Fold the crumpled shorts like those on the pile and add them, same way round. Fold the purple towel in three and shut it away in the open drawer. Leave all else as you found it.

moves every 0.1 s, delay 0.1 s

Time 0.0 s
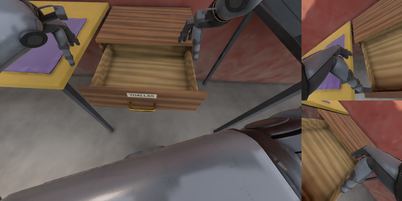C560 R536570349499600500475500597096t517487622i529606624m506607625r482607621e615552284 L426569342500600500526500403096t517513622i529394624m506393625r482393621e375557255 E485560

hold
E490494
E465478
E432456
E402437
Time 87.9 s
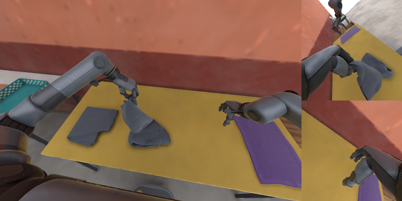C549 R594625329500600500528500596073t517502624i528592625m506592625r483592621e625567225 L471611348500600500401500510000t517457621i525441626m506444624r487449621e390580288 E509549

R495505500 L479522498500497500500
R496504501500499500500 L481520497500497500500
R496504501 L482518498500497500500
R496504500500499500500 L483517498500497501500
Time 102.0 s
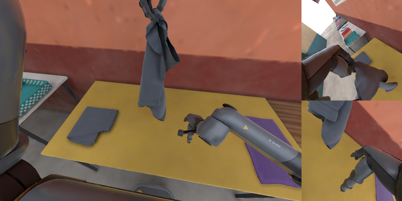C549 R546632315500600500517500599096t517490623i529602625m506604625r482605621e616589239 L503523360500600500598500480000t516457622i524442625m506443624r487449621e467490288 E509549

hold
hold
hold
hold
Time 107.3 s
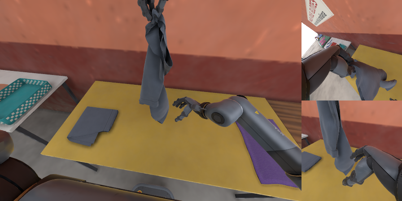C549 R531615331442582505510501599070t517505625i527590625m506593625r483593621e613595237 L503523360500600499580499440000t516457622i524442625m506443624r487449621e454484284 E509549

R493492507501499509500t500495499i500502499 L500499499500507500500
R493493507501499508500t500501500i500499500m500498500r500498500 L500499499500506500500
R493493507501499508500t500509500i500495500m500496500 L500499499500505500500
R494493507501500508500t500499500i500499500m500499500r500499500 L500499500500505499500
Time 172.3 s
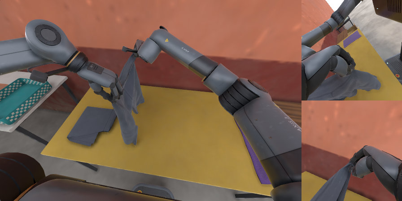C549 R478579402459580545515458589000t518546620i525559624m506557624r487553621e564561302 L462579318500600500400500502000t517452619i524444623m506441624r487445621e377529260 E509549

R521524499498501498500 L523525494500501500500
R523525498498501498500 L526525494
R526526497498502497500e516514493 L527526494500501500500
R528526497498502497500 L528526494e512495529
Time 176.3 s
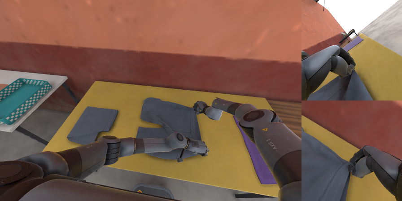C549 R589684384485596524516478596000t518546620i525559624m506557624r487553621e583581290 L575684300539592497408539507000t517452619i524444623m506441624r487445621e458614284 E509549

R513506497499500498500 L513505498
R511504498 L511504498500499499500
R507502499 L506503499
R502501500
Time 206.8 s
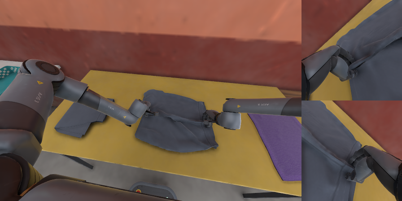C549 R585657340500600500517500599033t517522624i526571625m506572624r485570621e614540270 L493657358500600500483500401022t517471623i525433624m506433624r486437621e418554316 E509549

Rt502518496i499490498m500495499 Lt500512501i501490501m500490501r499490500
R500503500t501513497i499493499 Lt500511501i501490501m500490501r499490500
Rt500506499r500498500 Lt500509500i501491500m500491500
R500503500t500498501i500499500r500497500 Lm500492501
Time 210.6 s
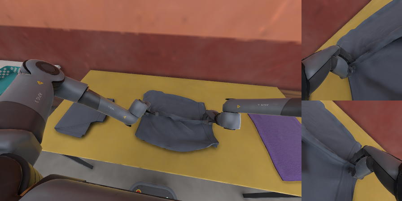C549 R585657340500600501516499599002t517540621i525559624m506559623r487556621e614540270 L493657358500600500483500401001t519456619i525439623m506437623r486441621e418554316 E509549

Rt503522490i499484494m500493497r500499500 L499504499t502484493m500507498r500502500
Rm500492497r500498500 Li499515495
R501504499t503523489
L500504500t502483492m500508497r500501500
Ri499484493 Li499516494
Lr500501500
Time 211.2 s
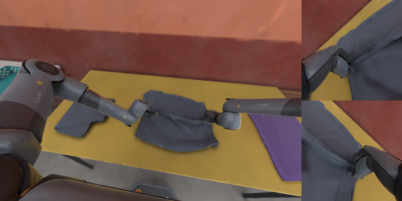C549 R585657340500600501516499599001t517541622i525558624m506559624r487554621e614540270 L493657357500600500483500401000t518456620i525440624m506438624r487443621e418554316 E509549

hold
L499503500
hold
R501503499
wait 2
R501499500 L500499500
R501494500 L499494500
R502488500i499484494 L499488500
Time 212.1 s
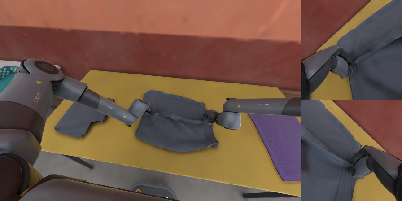C549 R585656340500600500516500599001t517541622i525558624m506559624r487554621e614540270 L492657357500600499483499401000t518456620i525440624m506439624r487443621e418553316 E509549

R501483500 L500483499t502482491
R500480500m500492497 L500479499
R501477500t503524489e503487489 L500476499e497482499
R501474501i499484493r500499500e506489485 L499474499500500501500e497479497
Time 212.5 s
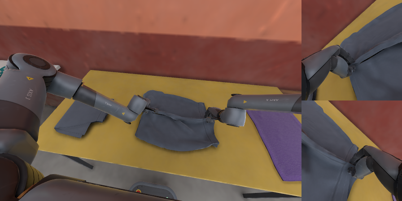C549 R586649340500600500516500599001t517540622i524558624m506558624r487554621e614535267 L492649357500600499484499401000t518456620i525440624m506439624r487443621e416549315 E509549

R501472501m500492497e505487484 L499471499e495479496
R501470500i499483493e503485485 L500469498e494480494
R500469500m500491496e505489482 L499468498e493480493
R499468499e507494479 L498468498e493480492
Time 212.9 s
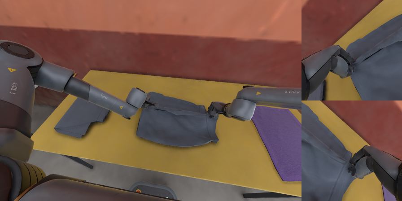C549 R586636340500600500516500599001t517540622i524558624m506559624r487553621e616529260 L492636356499600500483500401000t518456620i525440624m506439624r487443621e413540313 E509549

R500469498 L499468498e494481492
R501469498 L499468497e494482491
R500468498 L499468496e493481490
R499468497 L498468496e493481489
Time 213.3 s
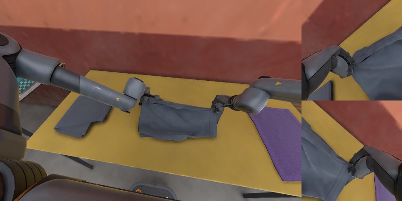C549 R586623339500600500516500599001t517540622i524558624m506558624r487553621e619526251 L491623355499600500484500401000t518456620i525440624m506439624r487443621e410532309 E509549

R499468496 L498468495e493482489
R500468496 L498469495e493484489
R500468496 L499469495e494484488
R500469495 L499469494
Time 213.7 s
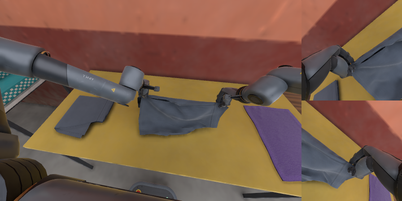C549 R586609337500600500516500599001t517540622i524558624m506558624r487553621e620524243 L491609353500600500484500401000t518456620i525440624m506439624r487443621e407524305 E509549

R500469494 L499469494
R499469494499500500500 L498469493499500501500
R499470494498500500500 L498470492498500501500
R499471492497501500500 L498471491497500501500
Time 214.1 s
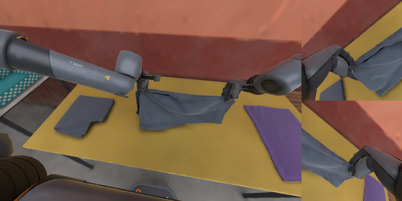C549 R585595335500600499516501599001t517540622i524558624m506558624r487553621e621524235 L490595351499600499484499401000t518456620i525440624m506439624r487443621e404518299 E509549

R499472491496500501500 L498472490497500501500e496486488
R498475490496500501500 L499474490497500500500e497487488
R499477490 L499477490497500500500
R498480490498500500500 L498481491497500501500
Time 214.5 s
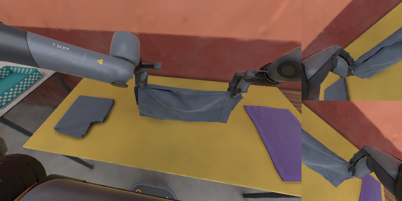C549 R585584331499600494516506598001t517540622i524558624m506558624r487553621e621524230 L489584346499600494484494401000t518456620i525440624m506439624r487443621e402513294 E509549

R498483492497500500500 L499483492
R498487493 L499487493498500500500
R499489495499500500500 L499490494
L499494497
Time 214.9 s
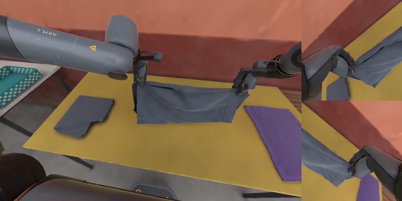C549 R584577327499600492516509598001t517540622i524558624m506558624r487553621e621524228 L489578343498600491484491402000t518456620i525440624m506439624r487443621e400511291 E509549

R500498499 L500497499
hold
hold
hold
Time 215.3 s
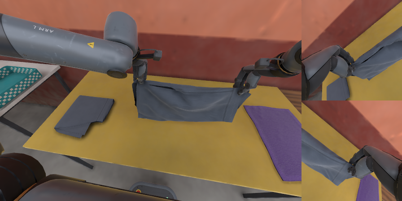C549 R584576327499600491516509598001t517540622i524558624m506558624r487553621e621524227 L489576342498600491484491402000t518456620i525440624m506439624r487443621e400510290 E509549

hold
hold
hold
hold
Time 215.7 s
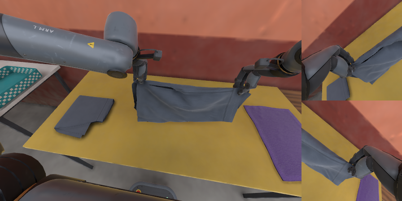C549 R584576327499600491516509598001t517540622i524558624m506558624r487553621e621524227 L489576342498600491484491402000t518456620i525440624m506439624r487443621e400510290 E509549

hold
hold
hold
hold
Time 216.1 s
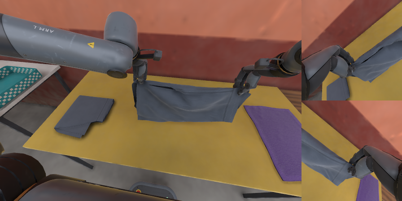C549 R584577327499600491516509598001t517540622i524558624m506558624r487553621e621524227 L489577342498600491484491402000t518456620i525440624m506439624r487443621e400510290 E509549

hold
hold
hold
hold
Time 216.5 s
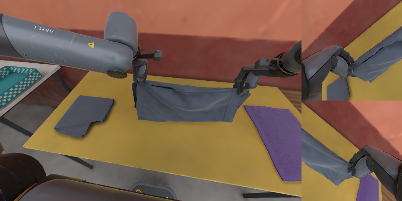C549 R584577327499600491516509598001t517540622i524558624m506558624r487553621e621524227 L489577342498600491484491402000t518456620i525440624m506439624r487443621e400510290 E509549

hold
hold
hold
hold
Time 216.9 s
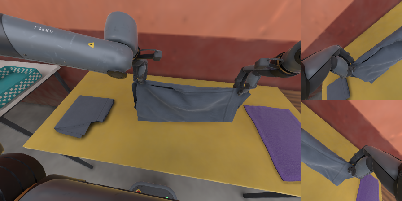C549 R584577327499600491516509598001t517540622i524558624m506558624r487553621e621524227 L489577342498600491484491402000t518456620i525440624m506439624r487443621e400510290 E509549

hold
hold
hold
hold
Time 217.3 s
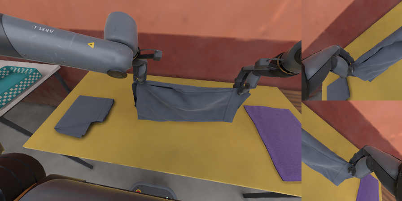C549 R584577327499600491516509598001t517540622i524558624m506558624r487553621e621524227 L489576342498600491484491402000t518456620i525440624m506439624r487443621e400510290 E509549

hold
hold
hold
hold
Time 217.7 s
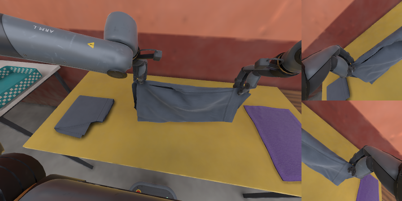C549 R584577327499600491516509598001t517540622i524558624m506558624r487553621e621524227 L489577342498600491484491402000t518456620i525440624m506439624r487443621e400510290 E509549

hold
hold
hold
hold
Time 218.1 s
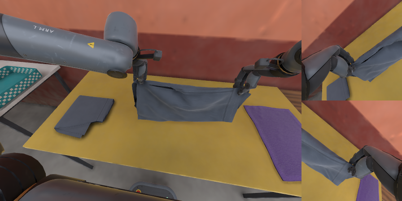C549 R584577327499600491516509598001t517540622i524558624m506558624r487553621e621524227 L489577342498600491484491402000t518456620i525440624m506439624r487443621e400510290 E509549

hold
hold
hold
hold
